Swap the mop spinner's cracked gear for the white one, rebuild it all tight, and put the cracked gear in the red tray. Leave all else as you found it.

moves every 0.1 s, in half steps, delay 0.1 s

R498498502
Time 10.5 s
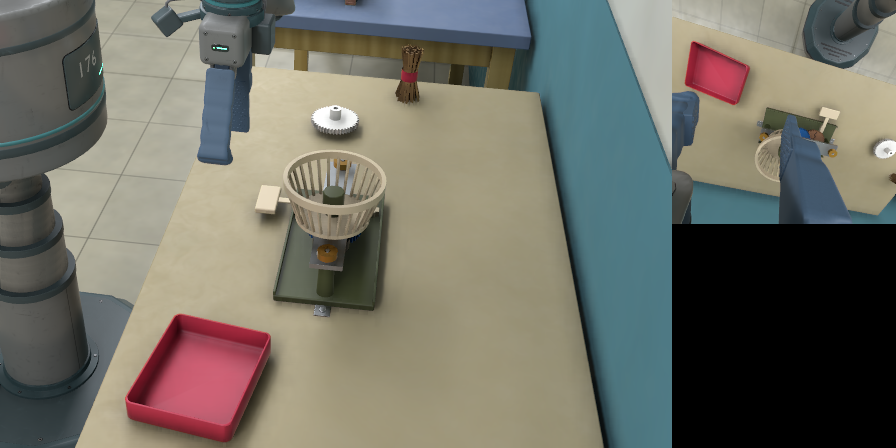C537 R478638475500600500511500599090e428504517

R502494502500510500500
R508488503500528500491
R517488504500556500500
R527494503500584500493
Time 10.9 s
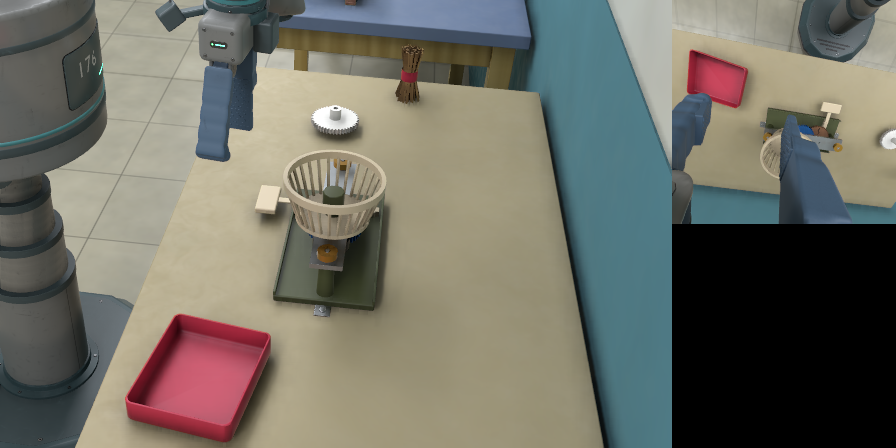C537 R479637475500600500526500597081e428504518

R532502502500602500500
R534506502500608498493
R534508502498610498500
R535510504498610500494
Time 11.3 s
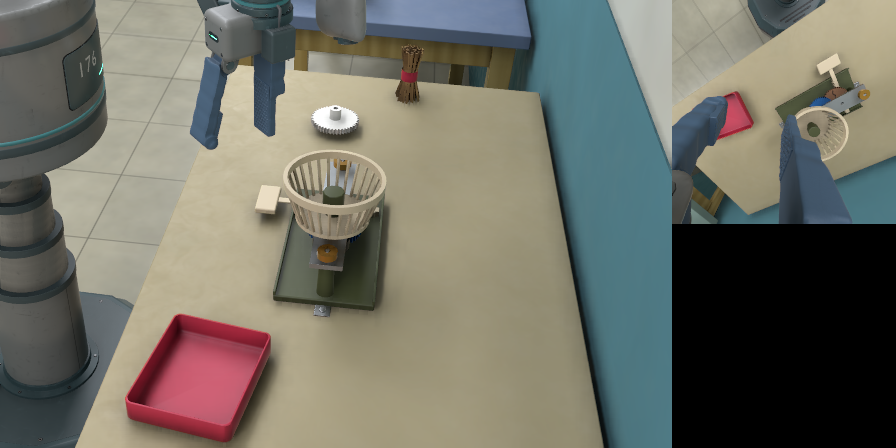C537 R486638475500600500585500553067e432506517

R535512504500610500500
R534514502500608498493
R534514502498608498500
R532516502498610498493
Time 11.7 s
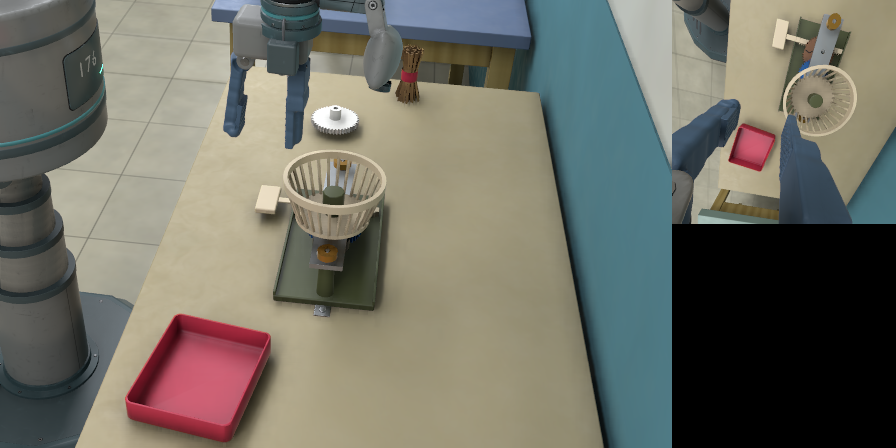C537 R494642475500600500597500476054e437511516

R533518504500610500500
R535520504500610500491
R534522502498608500500
R532526502498606498500
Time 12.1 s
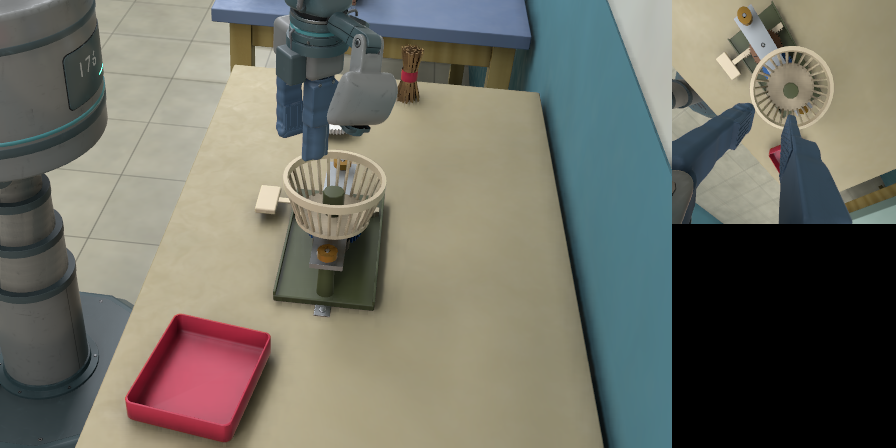C537 R502646476499600500549501413038e443516515

R527526503500590498500
R520524502500562498500
R510516503500534500500
hold
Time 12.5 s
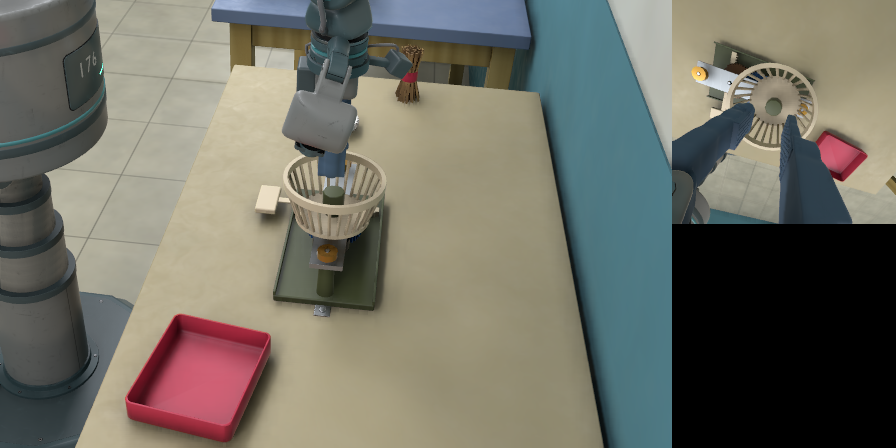C537 R507652476500600500493500400038e448522514

hold
R496498502
hold
R498506502
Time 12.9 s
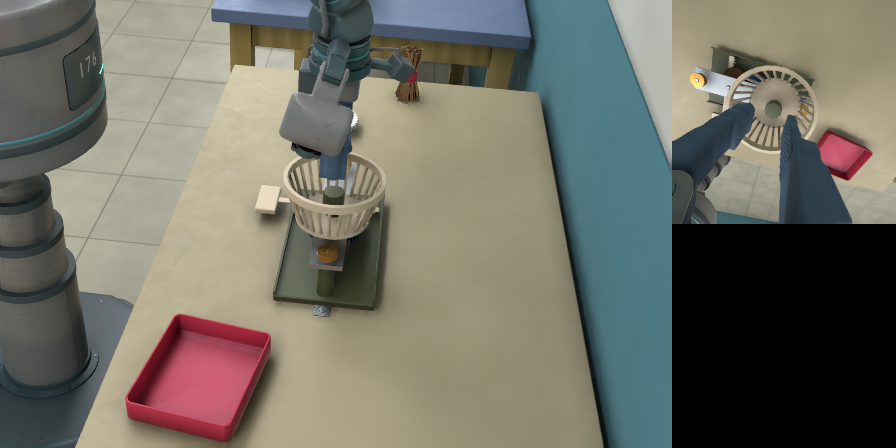C537 R507653476499600500491500400038e449523514

R498518502498500498500
R500534502
R500548502
R500552504
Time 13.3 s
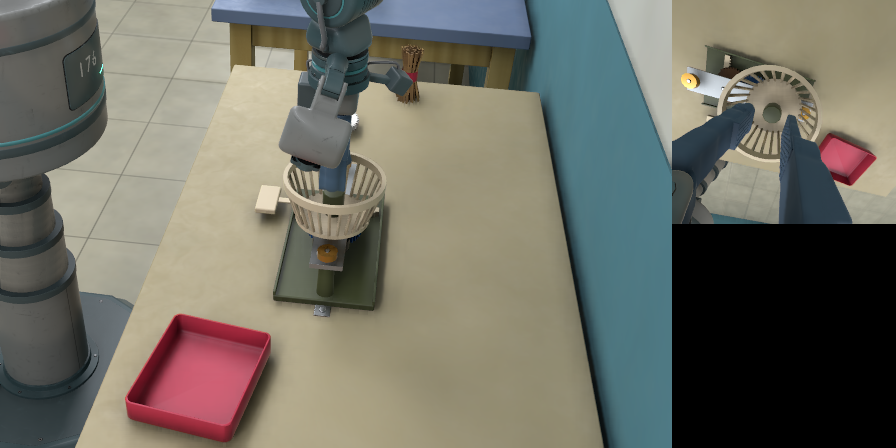C537 R508658476500600500491500400038e450525513

R498544504
R497530506
R497516508
R499506508
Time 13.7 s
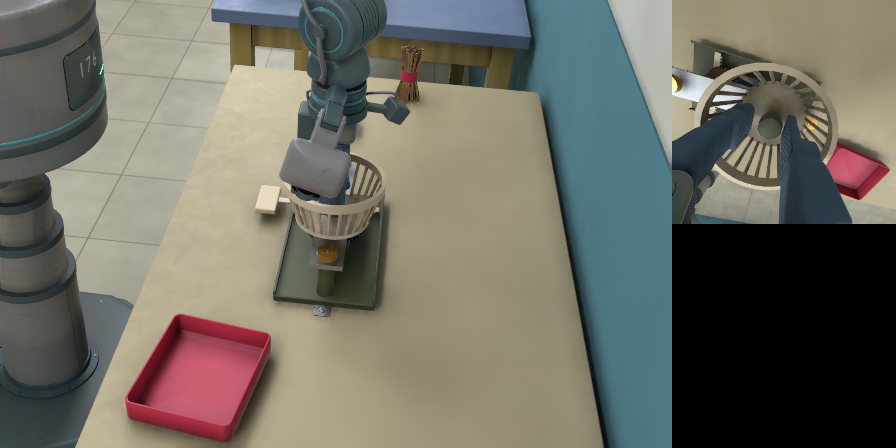C537 R508667476500600500491500400038e453531511

hold
hold
R498498504500500500462
hold
hold
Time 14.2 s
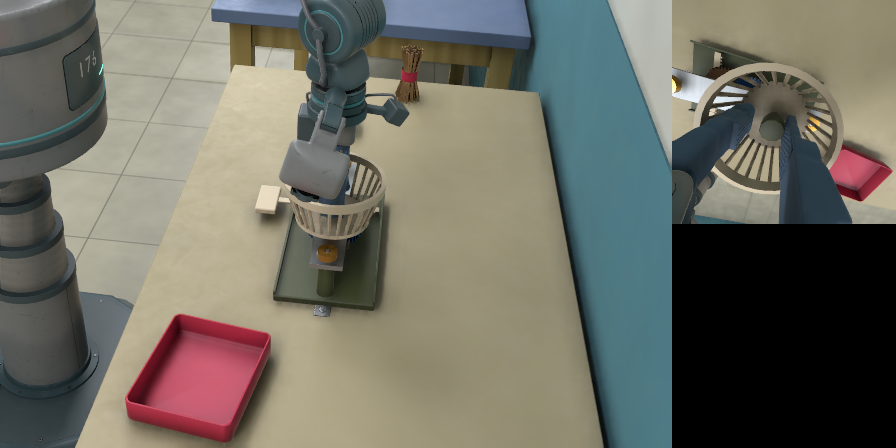C537 R508668477500600499491499400033e454532511

hold
hold
hold
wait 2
R502498502502460500500
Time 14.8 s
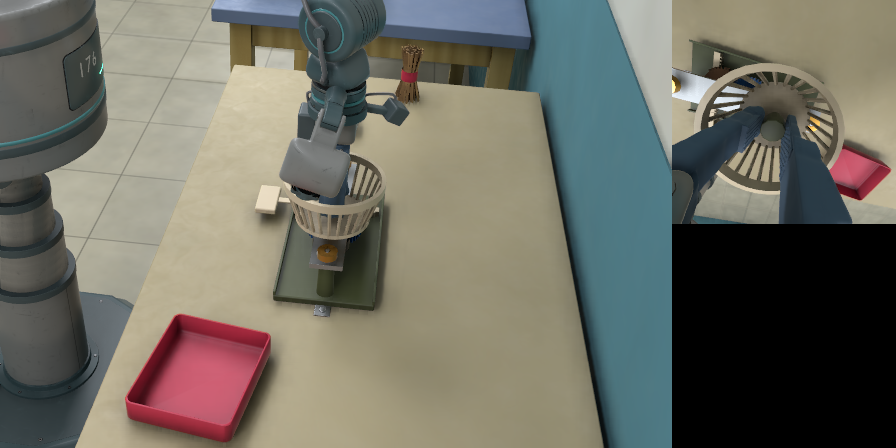C537 R508668477500600498491498400025e454532512

R508498503502418500500
R511498505502394500500
R511498509502386500500
R509498511502380502500
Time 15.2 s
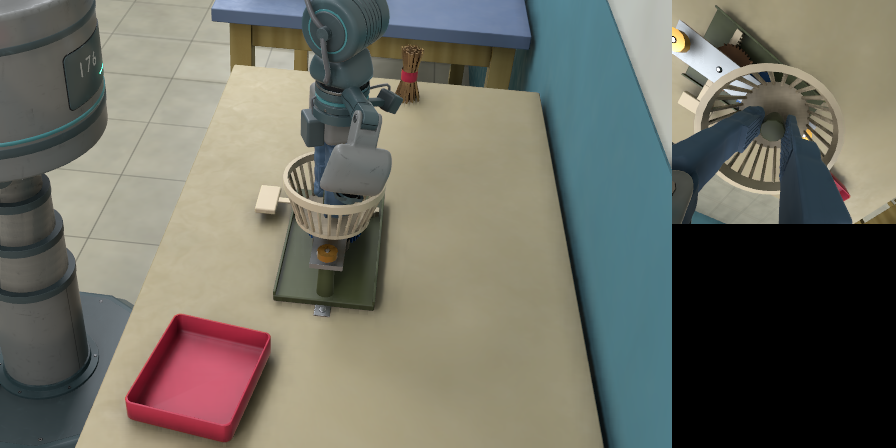C537 R509668477501600499539499408025e454532512

R508498513502380502500
R504496516502380502500
R502496516500380502500
R498496516500380502500
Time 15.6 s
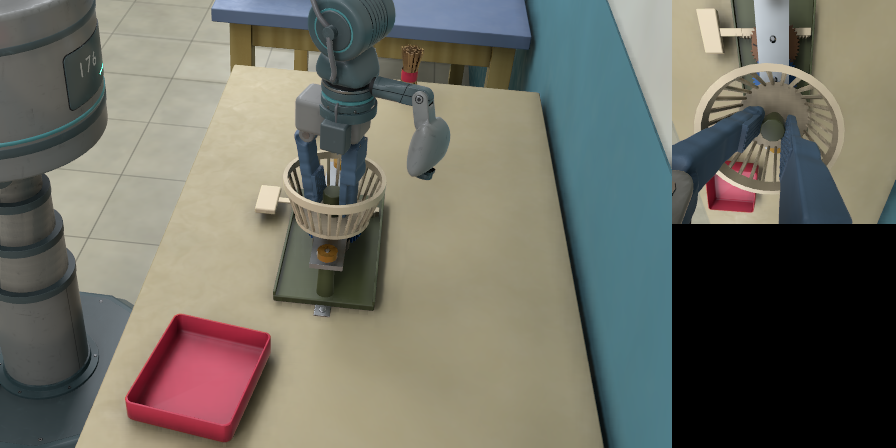C537 R511668479501600500596499472025e455532513

R496496517500380502500
R492496517498380502500
R490496515498380502500
R487498512498380502500
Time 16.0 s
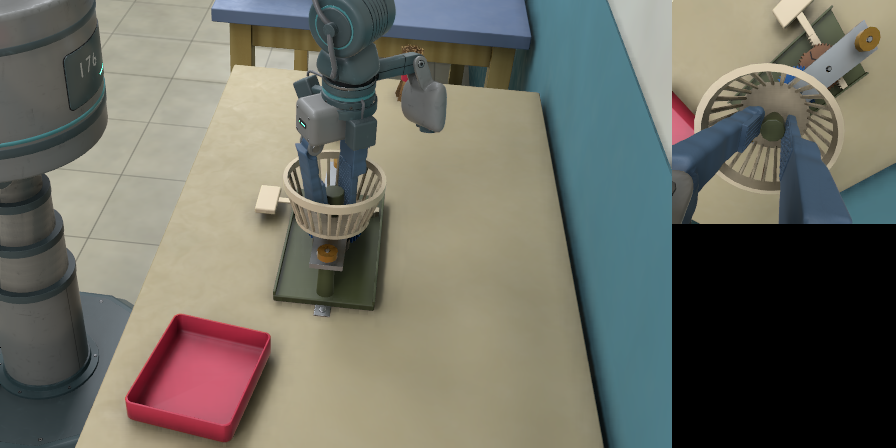C537 R511668482501600501582498557025e455532514

R485498510498380502500
R485498506496380502500
R482498504496380500500
R484498500496380500500
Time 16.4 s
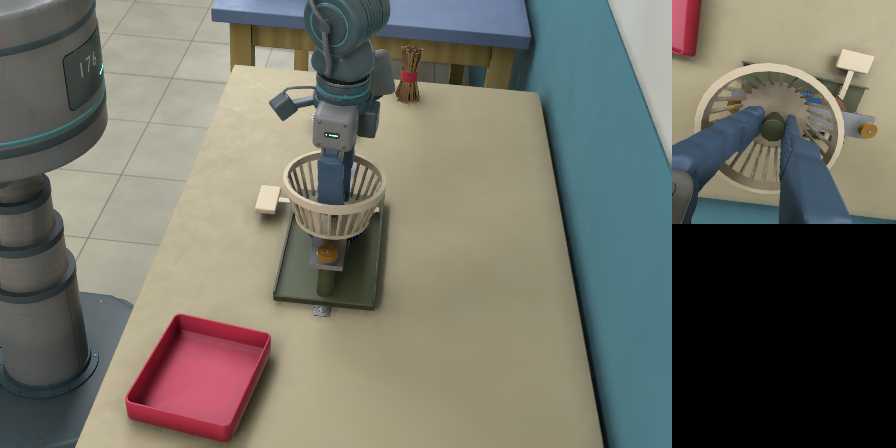C537 R509668484500600502507498600025e455531514

R484498498496380500500
R485498494498380498500
R487498491498380498500
R491498491498380498500
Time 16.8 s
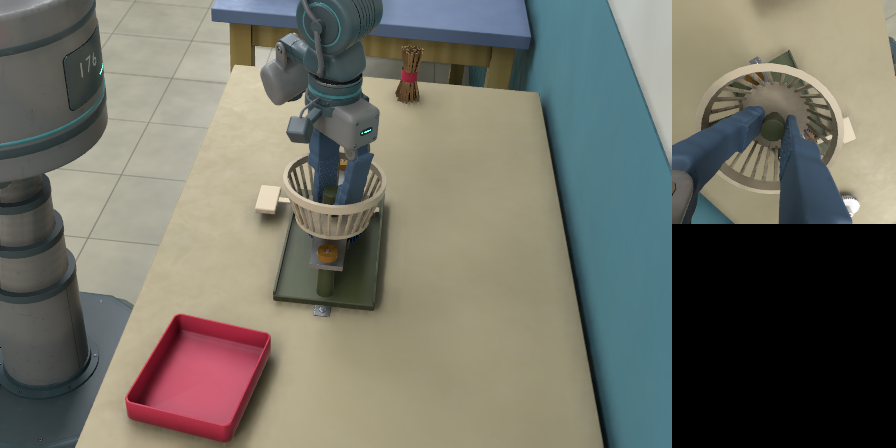C537 R506668483499600501427498568025e454530514

R493498489498380498500
R497498488498380496500
R499498488498386496500
R499498492500416498500
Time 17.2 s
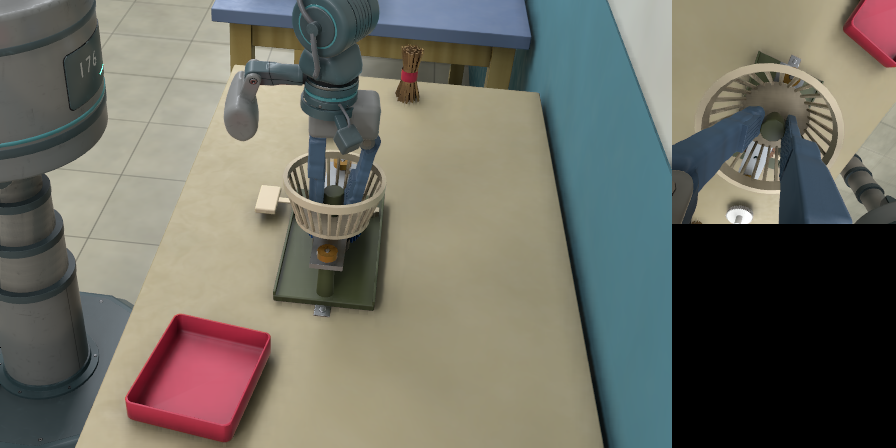C537 R505668480499600500401499486025e453530513

R500498498500452498513
R500498500500480496500
hold
R498498502500500498500
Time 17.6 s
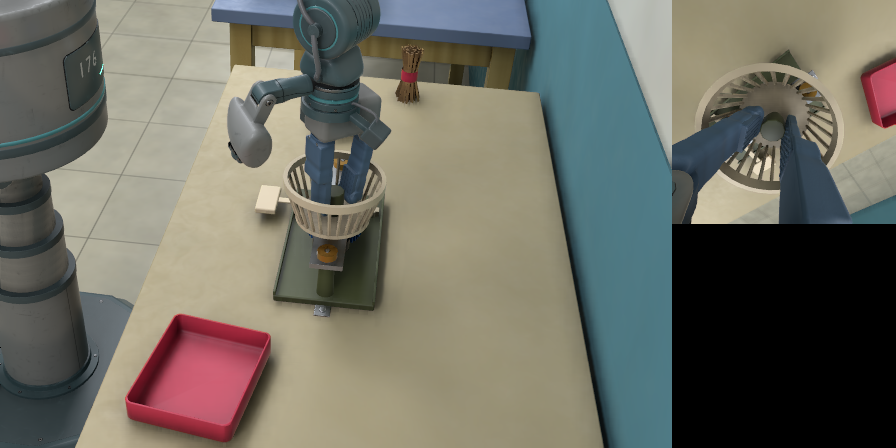C537 R505668479499600499416499446033e453530512

hold
hold
R494496503500524500500
R491496505500552500500
R491496509500584498500
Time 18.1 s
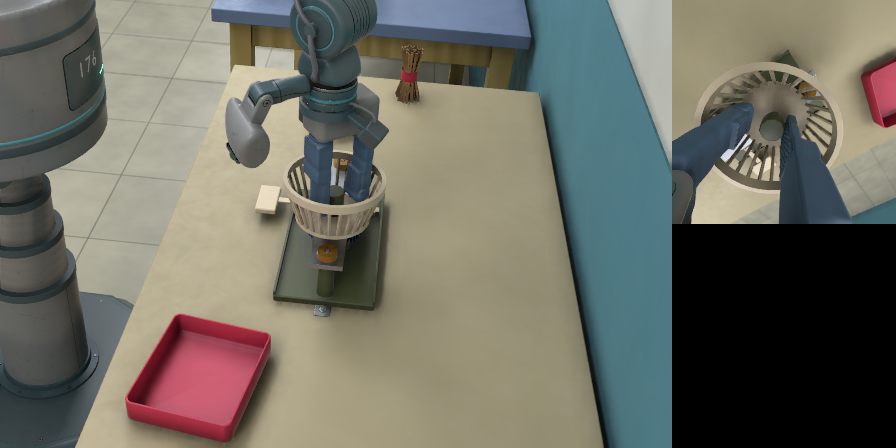C537 R505668479500600499412499452039e453530512

R494498515500606498500
R500498518500618500500
R504496520500620500500
R508496517500620500500
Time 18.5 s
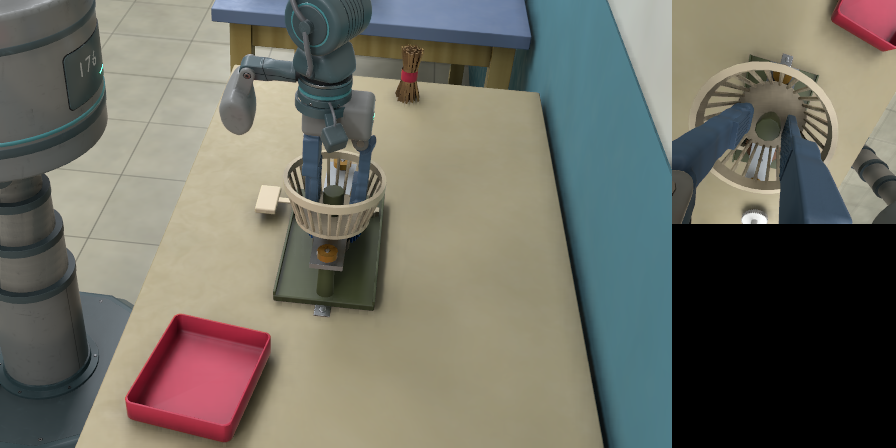C537 R504668481500600499402500522039e453529513

R510496515500620500500
R512498513502620500500
R513498509502620498500
R515498504500620498500
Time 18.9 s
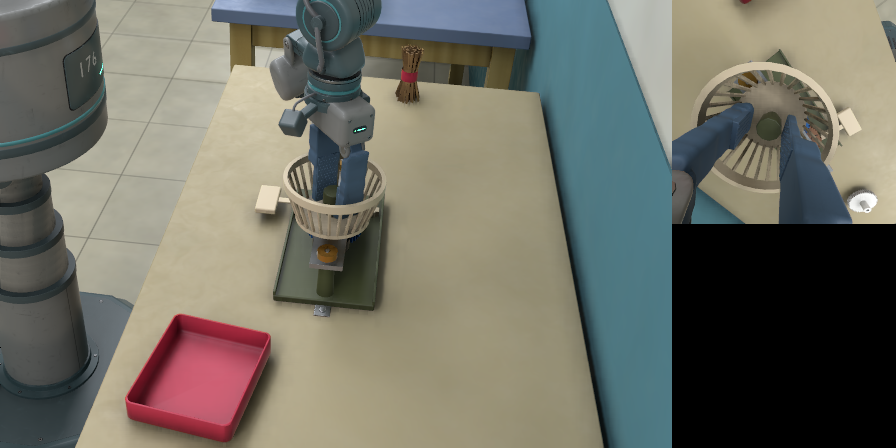C537 R506668484499600500456500590039e454529515

R516496502500620500500
R516496498500620500500
R513498494500620500500
R511498493500620498500
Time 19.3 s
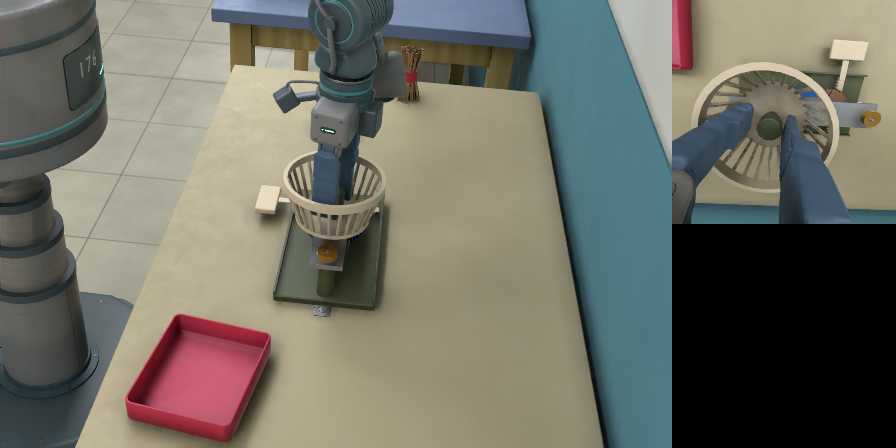C537 R510667484499600501542500591039e455531515

R509498489500620498500
R506496485500620498500
R502496484500620500500
R496496484500620500500
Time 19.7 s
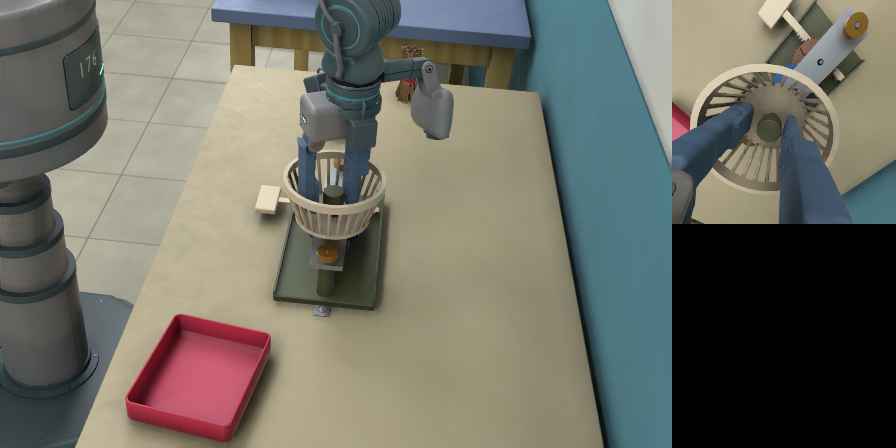C537 R512668481500600501597500525039e456533514

R494498485498620500500
R490498487498620500500
R487498489500620500500
R485496492500620500500
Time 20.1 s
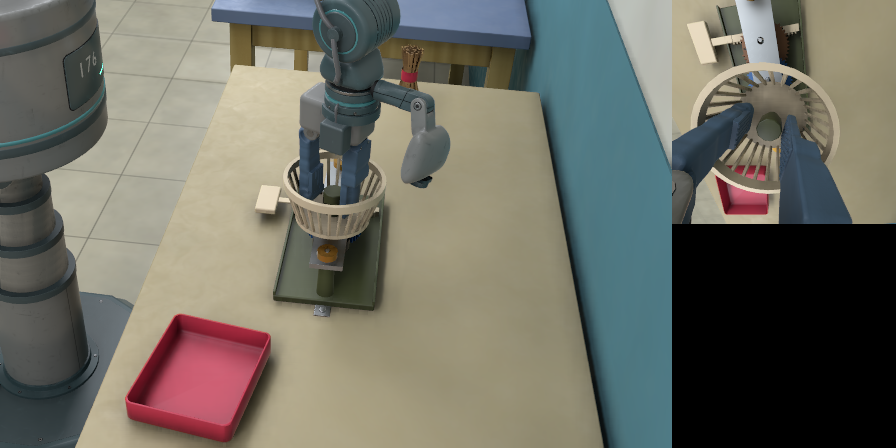C537 R512668478500600500586500449039e455533512

R483496494500620500500
R482496498498620500500
R482498502498614500500
R489498507500582500500
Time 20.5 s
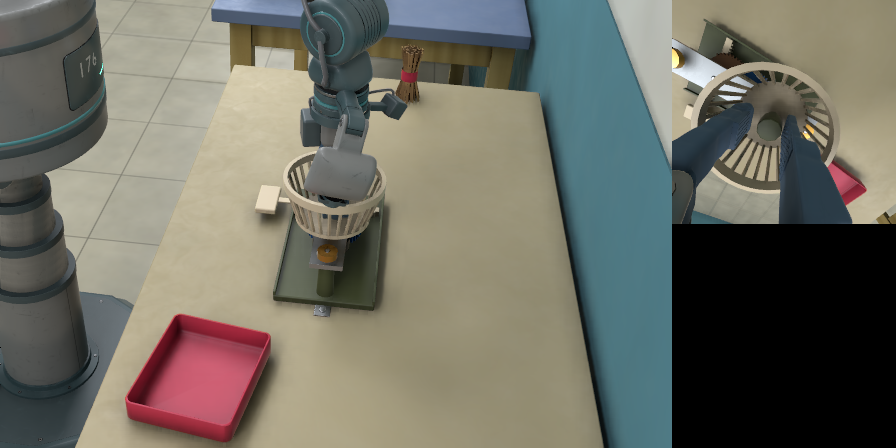C537 R508668476501600500504500400039e454532511

R493498509500544500461
R497498506500518500500
R498496504
hold
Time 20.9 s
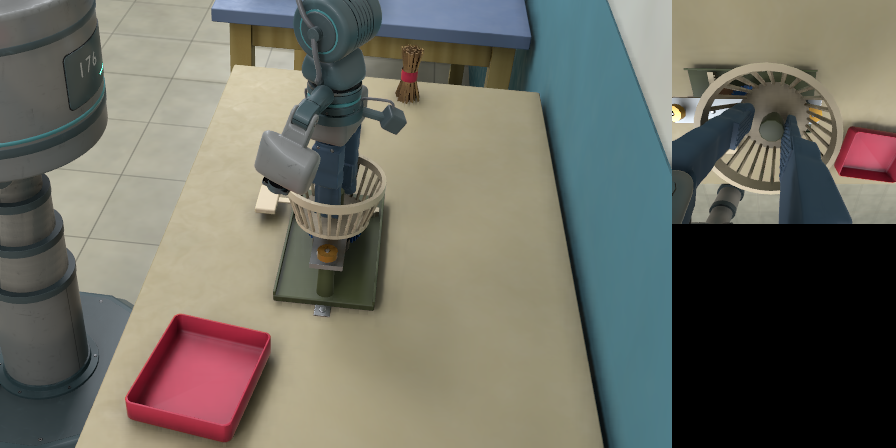C537 R507668477501600500463500407031e453531511

hold
hold
hold
hold
R502496502502476500500
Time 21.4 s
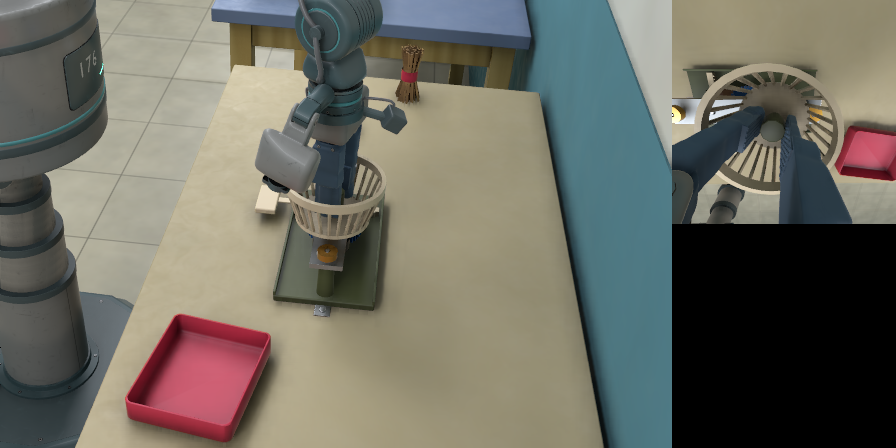C537 R507668477500600499463499407025e453531512

R504496500502448500500
R508496501502416500500
R510496503502394500500
R513496507502382500500
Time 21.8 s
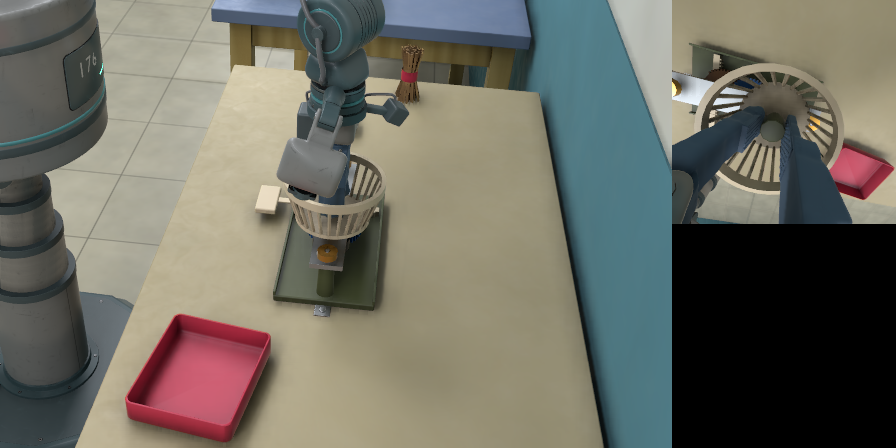C537 R508668477501600499498499400025e454532512

R511496509502380502500
R509496511500380502500
R508496513500380502500
R504496516500380502500
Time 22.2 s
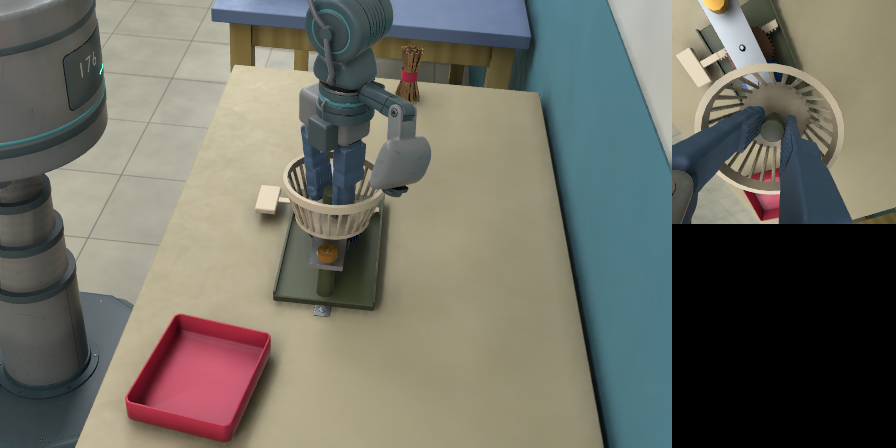C537 R511668478501600500576499435025e455532512

R502496518500380502500
R498496518500380502500
R494496517498380502500
R492496517498380502500
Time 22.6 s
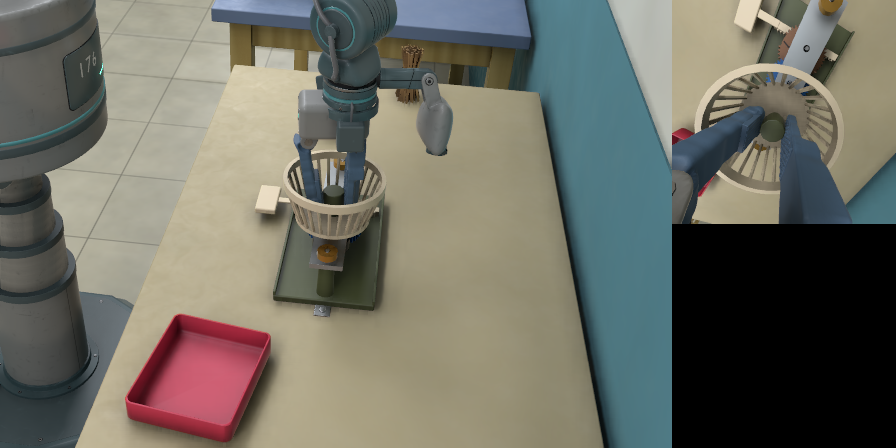C537 R511668481501600501598499518025e455532513

R488496515498380502500
R485496512498380502500
R485496510498380500500
R483496506498380500500
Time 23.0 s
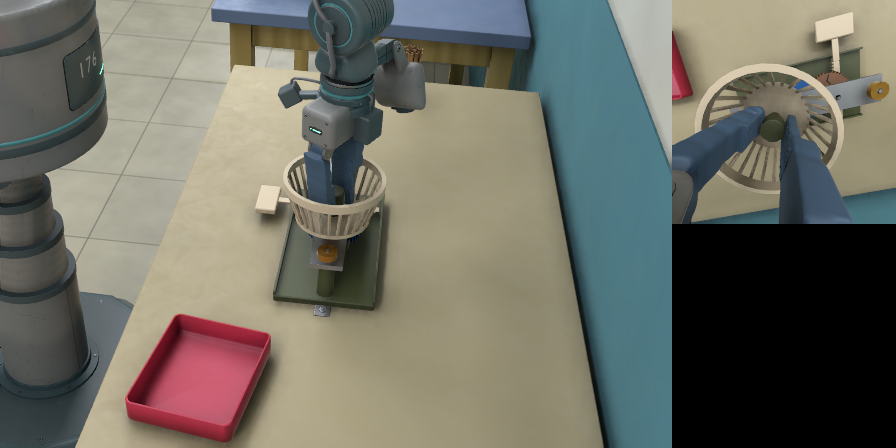C537 R510668483500600501548499588025e455531514

R482496504498380500500
R482496500498380500500
R484496498498380500500
R485496494498380498500
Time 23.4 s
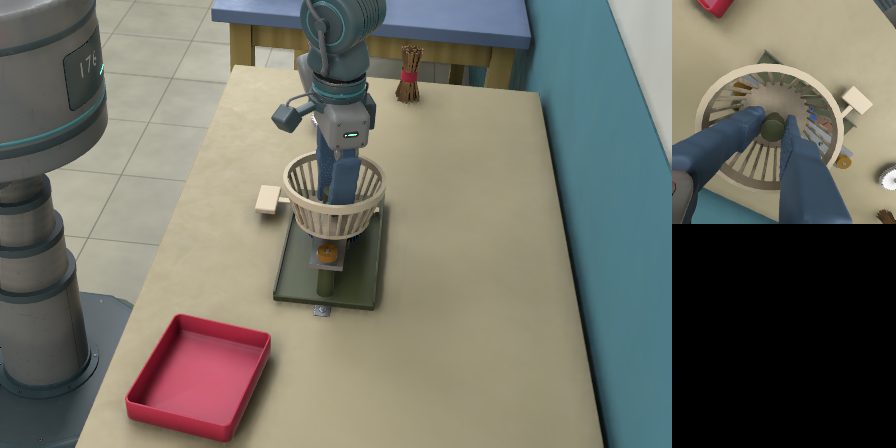C537 R507668484499600501472499596025e454530514

R487496491498380498500
R491496489498380498500
R493496489498380498500
R497496488498380498500
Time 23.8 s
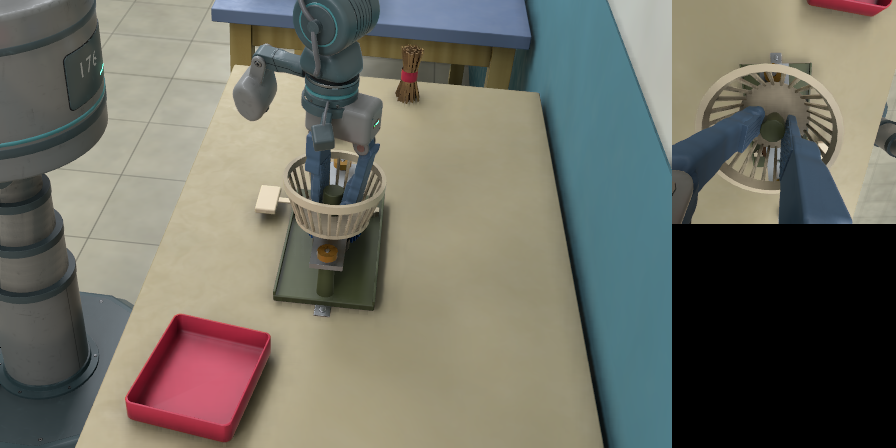C537 R505668482499600500408499539025e453529513

R499496488500386498500
R501496492500418498500
R500496496500456498513
R500496500500482498500
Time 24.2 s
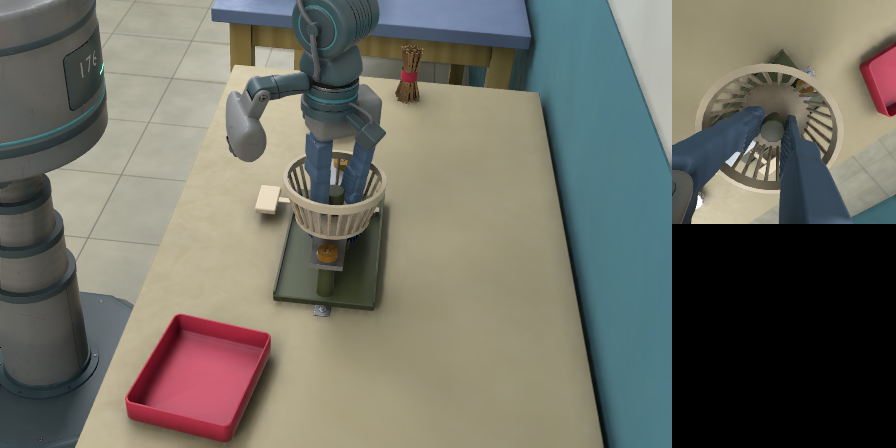C537 R505668479499600499412499453025e453530512

hold
hold
hold
hold
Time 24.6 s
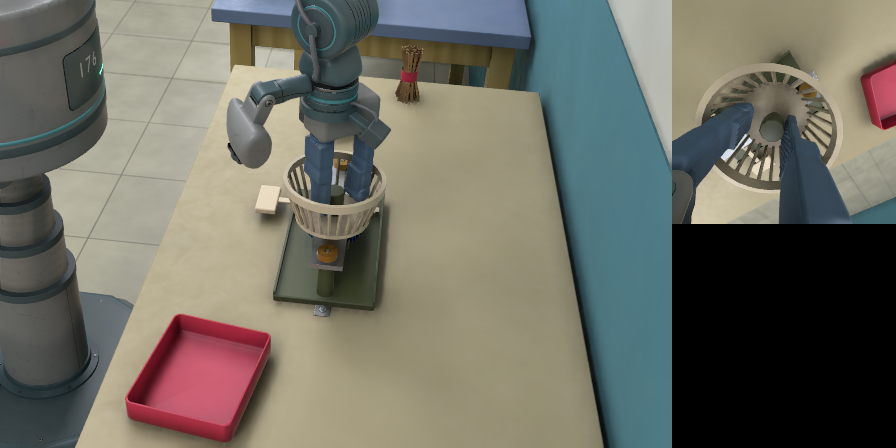C537 R505668479499600499416499446039e453530512

R494496503500524498500
R491496505500552498500
R489496511500584500500
R494498517500606500500
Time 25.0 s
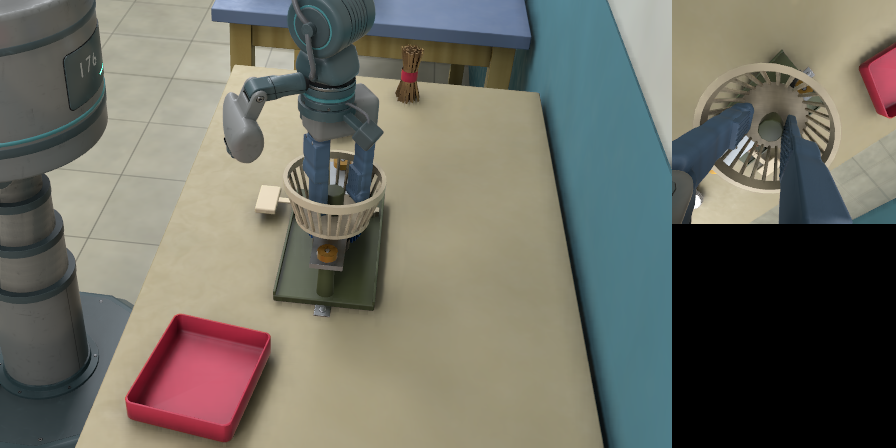C537 R505667479500600499407500462039e452529512

R498498520500618500500
R502496520500620500500
R506496517502620500500
R510498515502620500500
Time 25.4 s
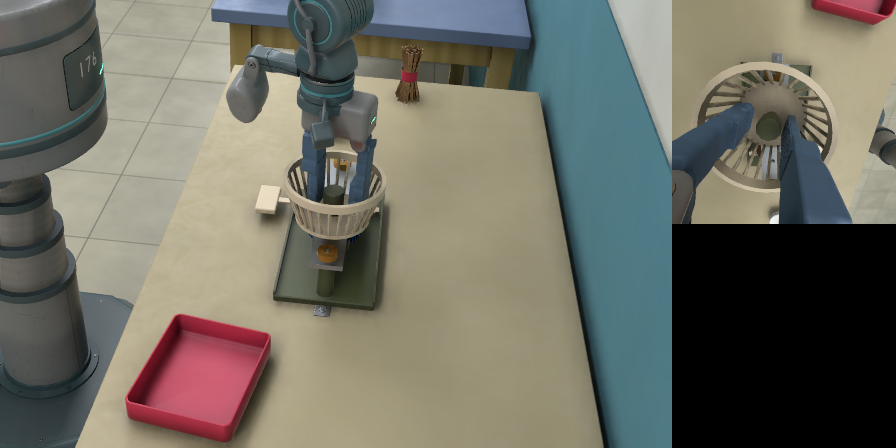C537 R504667482499600499410500543039e453528514

R511498511500620500500
R515498508500620500500
R515496506500620498500
R516496502500620498500
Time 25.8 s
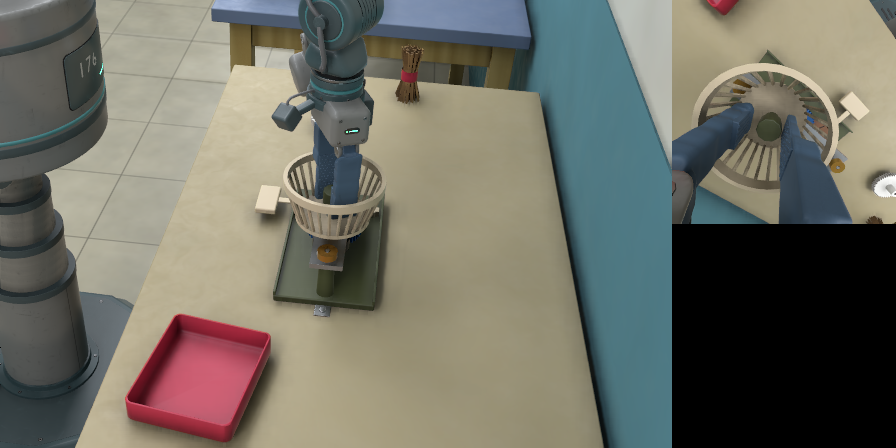C537 R507667484499600500466500594039e454529515

R516496498500620498500
R513498494500620500500
R511498491500620500500
R509498489500620498500
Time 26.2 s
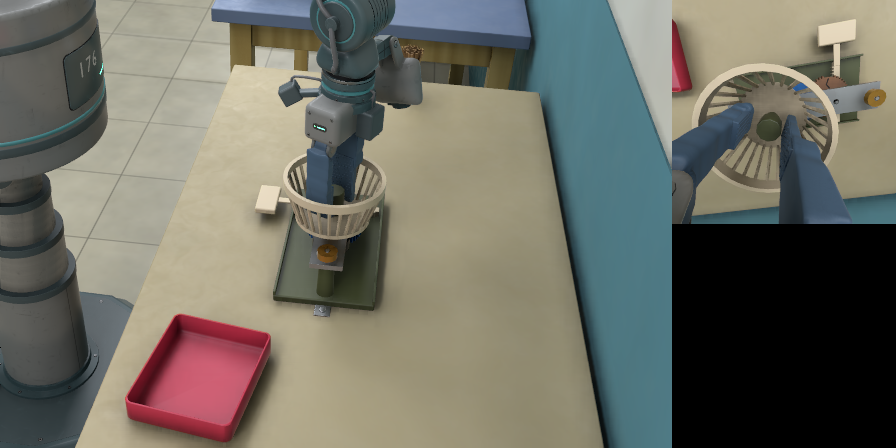C537 R511667484499600500561500579039e456531515

R505496487500620498500
R502496486500620500500
R498496484500620500500
R494498485500620500500
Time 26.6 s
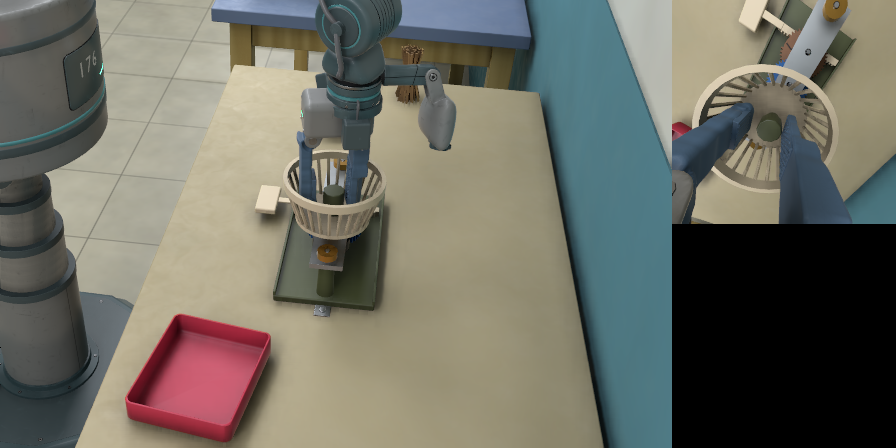C537 R512667481500600501600500503039e456533513

R490496485498620500500
R487498487498620500500
R485498492498620500500
R483496496500620500500
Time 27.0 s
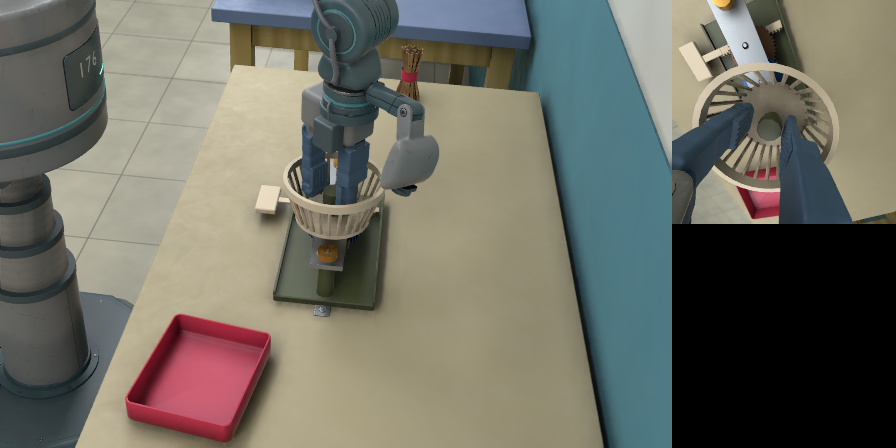C537 R511667477500600500565500424039e455533512

R482496498500620500500
R482498502500614500500
R489498505498582500500
R493498509498544500461
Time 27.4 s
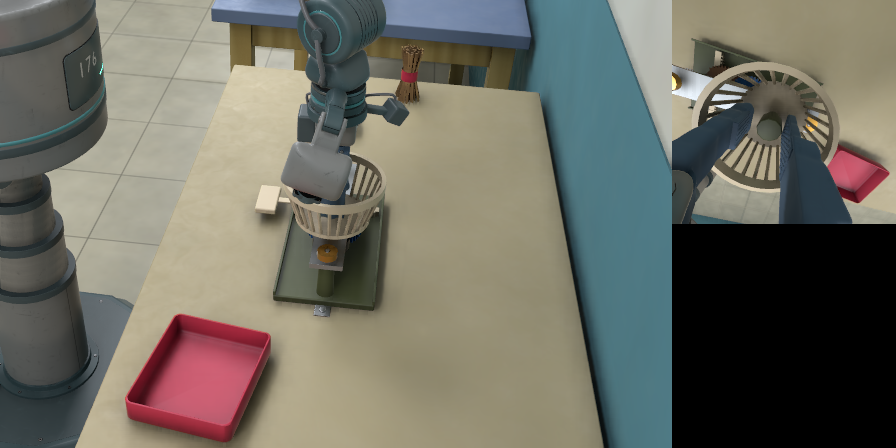C537 R507667476501600500483500401039e453532511

R497498508500518500500
hold
hold
hold
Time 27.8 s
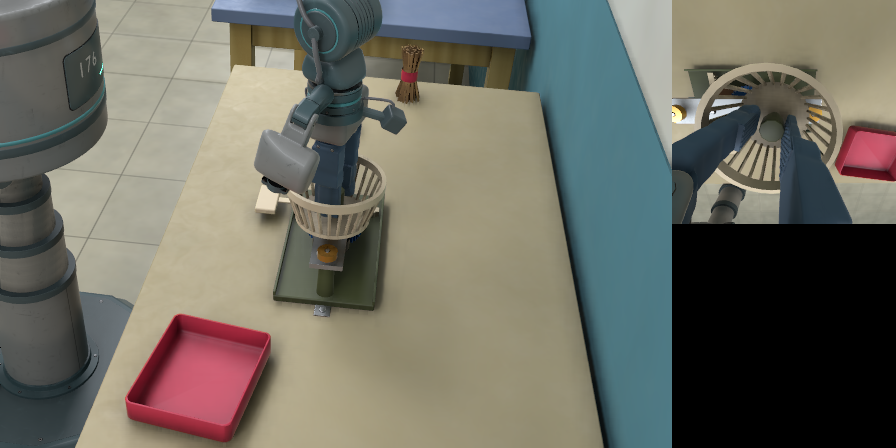C537 R507668477500600500463500407027e453531511

hold
hold
hold
R502496502502476500500
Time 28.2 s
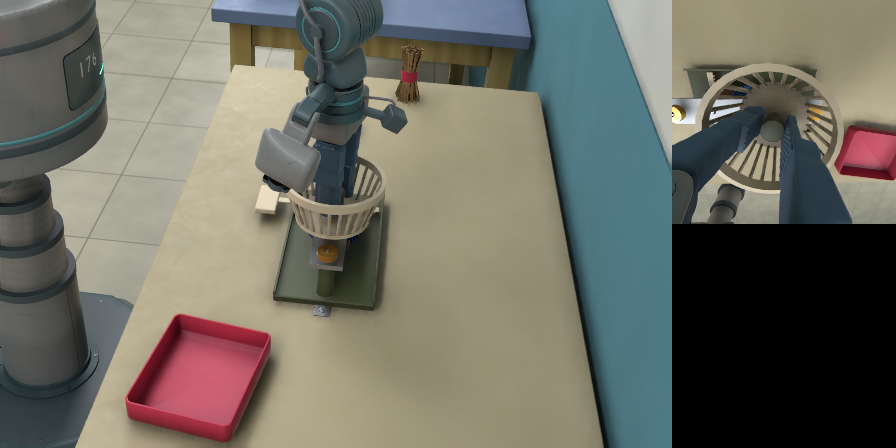C537 R507668477500600499463499407025e453531512

R504496500502448500500
R508496501502416500500
R510496503502394500500
R513496507502382500500
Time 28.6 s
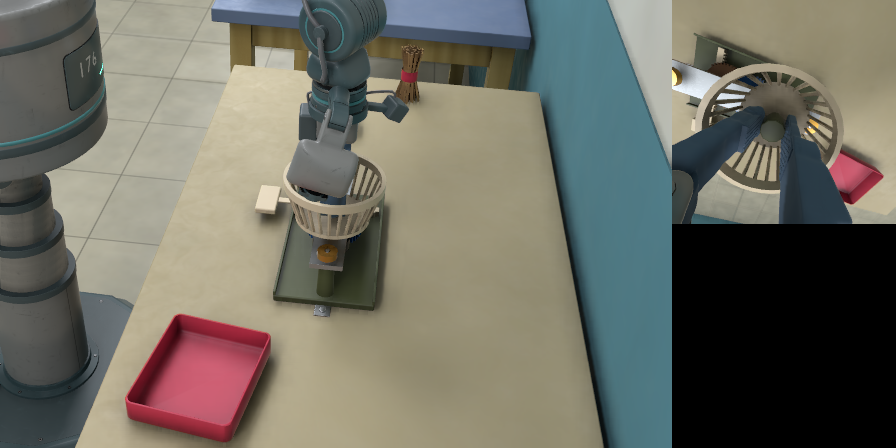C537 R508668477500600499509499400025e454531512

R511496509502380500500
R509496511502380502500
R508496515500380502500
R504496516500380502500
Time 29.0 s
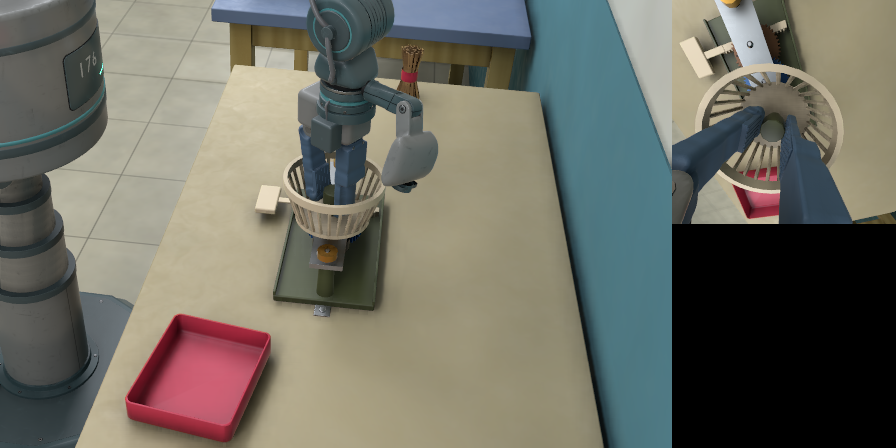C537 R511668478501600500583499444025e455532512

R502496518500380502500
R498496518500380502500
R494496517500380502500
R492496517498380502500
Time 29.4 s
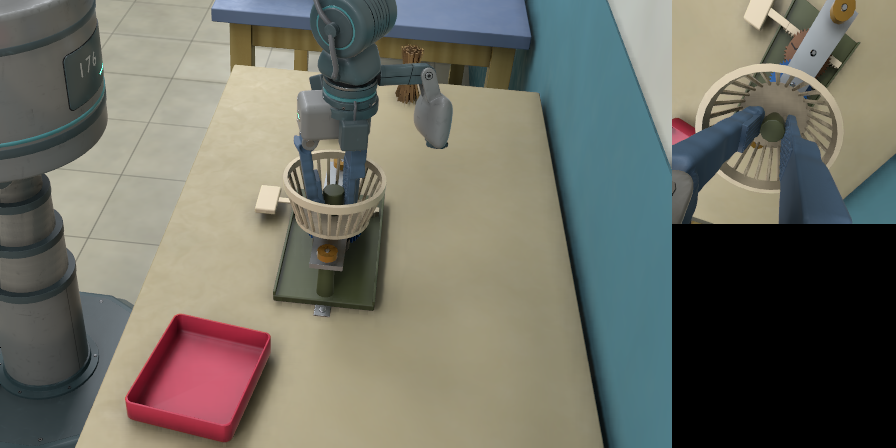C537 R511667481501600501596499529025e455532513

R488496515498380502500
R485496512498380502500
R485496510498380502500
R483496506498380500500
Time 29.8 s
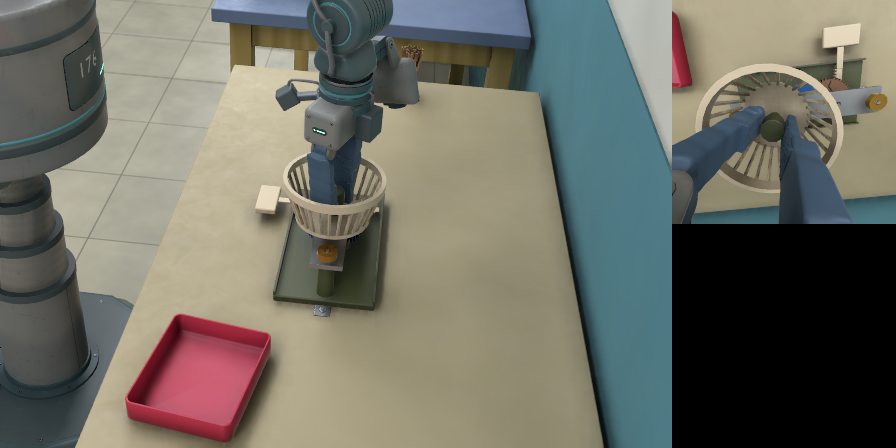C537 R510667483500600501538499593025e455531514

R482496504498380500500
R482496500498380500500
R483496496498380500500
R485496494498380498500
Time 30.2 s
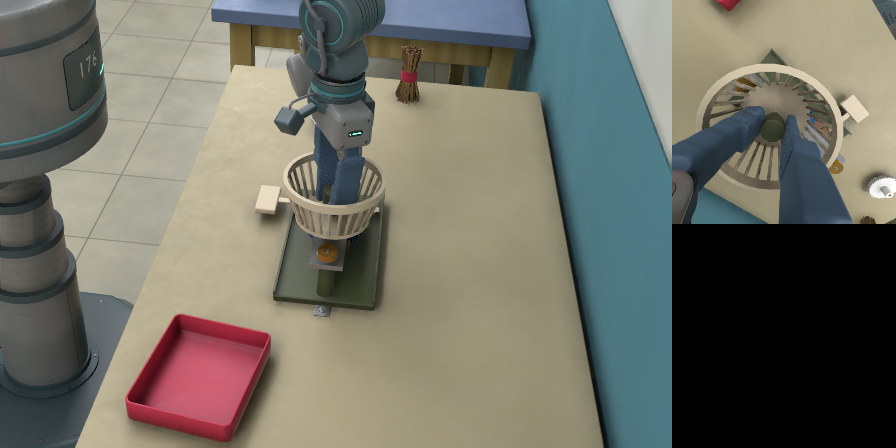C537 R507667483499600501452499588025e454530514

R487496491498380498500
R491496489498380498500
R493496489498382498500
R497496488498382498500
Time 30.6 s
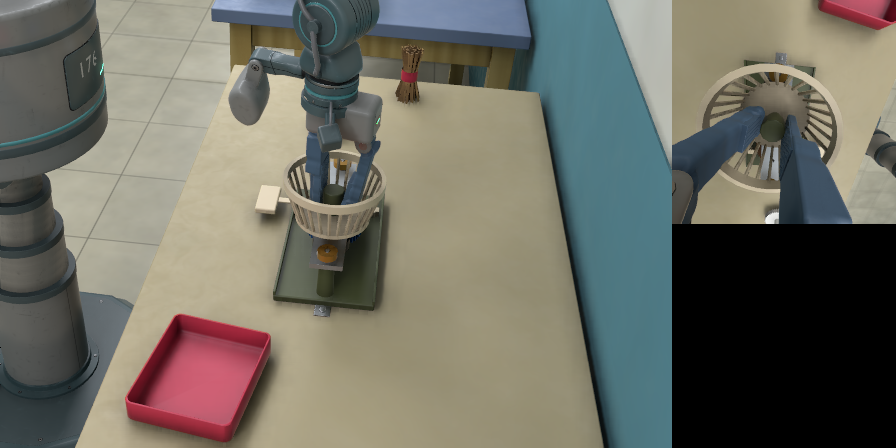C537 R505667481499600500402499518025e453529513

R499496488500386498500
R501496492500418498500
R500496496500454498513
R500496500500480498500
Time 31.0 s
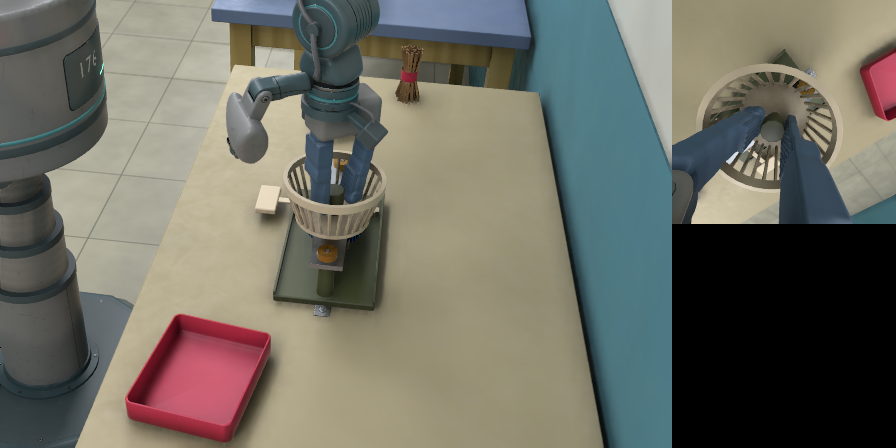C537 R505667479499600499413499451025e453530512

hold
hold
hold
hold
R494496503500524498500
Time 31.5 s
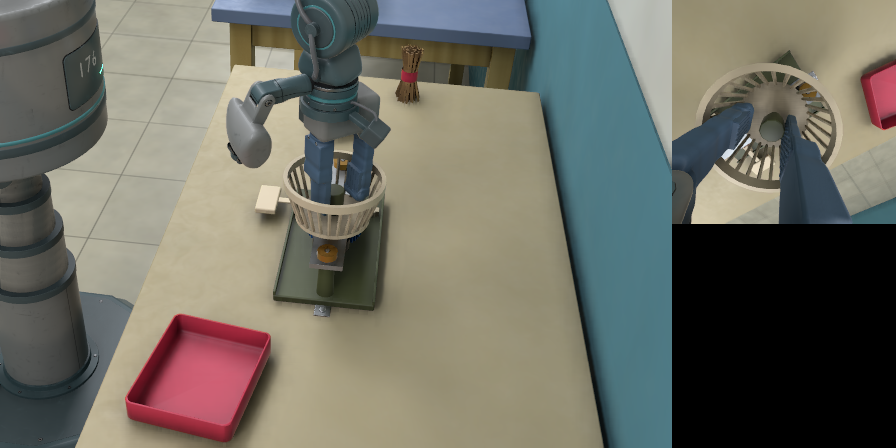C537 R505667479499600499416499446039e453530512

R491496505500552498500
R489496511500584500500
R494496517500608500500
R498498520500618500500
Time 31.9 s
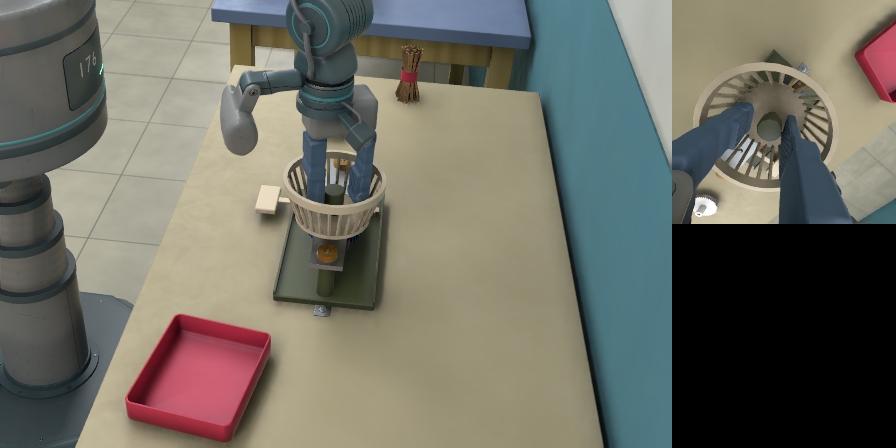C537 R504667480500600499402500479039e452529512

R502498518500620500500
R506498517502620500500
R510498515502620500500
R513496513500620500500
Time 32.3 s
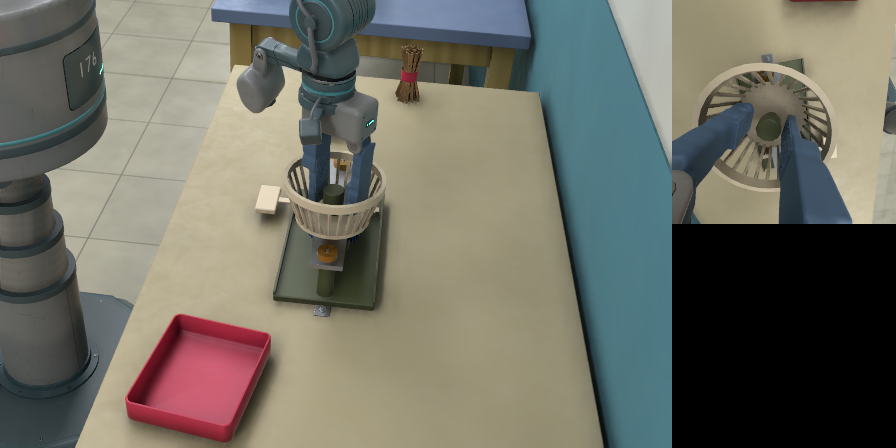C537 R505667483499600500421500562039e453528514

R515496510500620500500
R515496506500620500500
R514498500500620498500
R516498496500620498500
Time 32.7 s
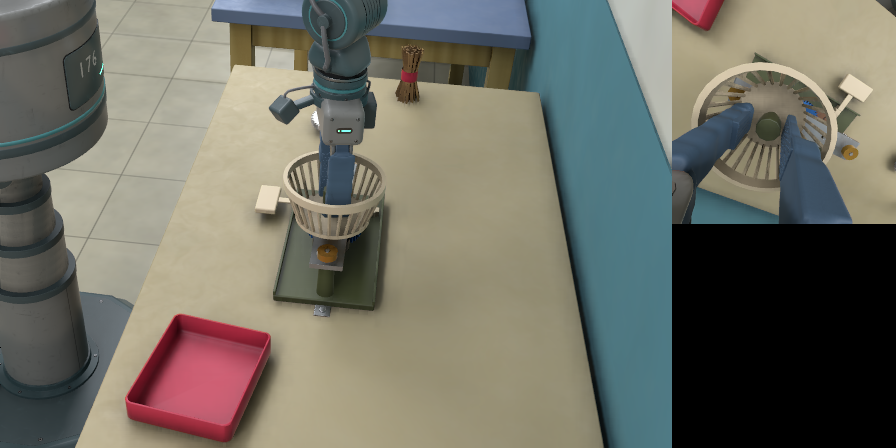C537 R508667485499600500487500599039e455530515

R513498494500620500500
R511496493500620500500
R509496489500620498500
R504496485500620498500
